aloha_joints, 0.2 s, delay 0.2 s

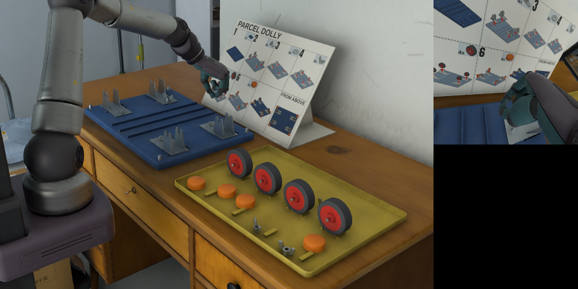R joints -49 37 -33 81 -14 43 72, 633 207 95, 7 10 -99, 82 -57 0, 0, tips 16 40 122, 17 52 122, 7 43 73, -10 40 65, -21 39 59. Torso joints 523. Base. Camera -258 -977 661, 54 71 -44, 80 -60 0
[-0.854, 0.654, -0.571, 1.409, -0.249, 0.742, 1.253, 0.00, 0.016, 0.040, 0.122, 0.017, 0.052, 0.122, 0.007, 0.043, 0.073, -0.010, 0.040, 0.065, -0.021, 0.039, 0.059, 0.523, 0.000, 0.000, 0.000]

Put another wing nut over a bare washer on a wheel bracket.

[-0.544, 0.548, -0.457, 1.532, -0.197, 0.551, 0.873, 0.02, 0.015, 0.034, 0.124, 0.015, 0.060, 0.125, 0.006, 0.043, 0.073, -0.010, 0.041, 0.065, -0.021, 0.039, 0.058, 0.523, 0.000, 0.000, 0.000]
